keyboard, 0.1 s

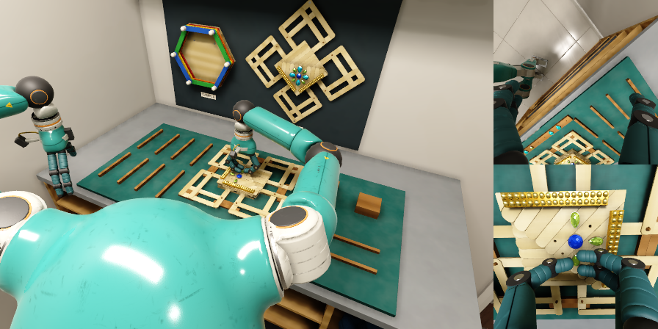R 0 665 837, 0 100 -1, -92 0 40, 4, tips 0 -12 130, 12 9 130, -12 9 131. L -477 527 650, 0 100 1, -31 -1 95, 126, tips 0 88 138, 12 -86 139, -12 -87 139. Base. Camera 1507, 1 60 80, 100 -2 0

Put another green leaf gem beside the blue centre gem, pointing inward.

R> x3 thumb 0 -1 1 index 0 1 1
